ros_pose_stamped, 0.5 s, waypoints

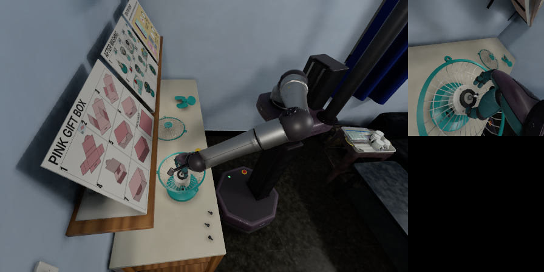R 580 41 159, 0 -1 -100, 14 -99 1, 58, tips 15 11 125, 24 84 125, 6 84 125, -10 40 66, -22 39 60. Base. Camera 730 540 957, -30 -62 -73, -93 37 8
pose: {position: {x: 0.5803, y: 0.0413, z: 0.1592}, orientation: {x: 0.998, y: 0.070, z: 0.000, w: 0.003}}
gripper: {position: 0.0583}
thumb: {thumb_x: 0.0151, thumb_y: 0.0107, thumb_z: 0.1246}
index: {index_x: 0.0237, index_y: 0.0840, index_z: 0.1250}
middle: {middle_x: 0.0061, middle_y: 0.0841, middle_z: 0.1254}
ring: {ring_x: -0.0101, ring_y: 0.0400, ring_z: 0.0663}
little: {little_x: -0.0215, little_y: 0.0391, little_z: 0.0597}
base: {forward: 0.0000, left: 0.0000, turn_left: 0.000}

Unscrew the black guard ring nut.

pose: {position: {x: 0.5808, y: 0.0406, z: 0.1365}, orientation: {x: 0.998, y: 0.065, z: 0.002, w: 0.002}}
gripper: {position: 0.0608}
thumb: {thumb_x: 0.0152, thumb_y: 0.0087, thumb_z: 0.1246}
index: {index_x: 0.0239, index_y: 0.0847, index_z: 0.1248}
middle: {middle_x: 0.0061, middle_y: 0.0859, middle_z: 0.1256}
ring: {ring_x: -0.0102, ring_y: 0.0401, ring_z: 0.0668}
little: {little_x: -0.0208, little_y: 0.0393, little_z: 0.0596}
base: {forward: -0.0001, left: 0.0002, turn_left: 0.000}
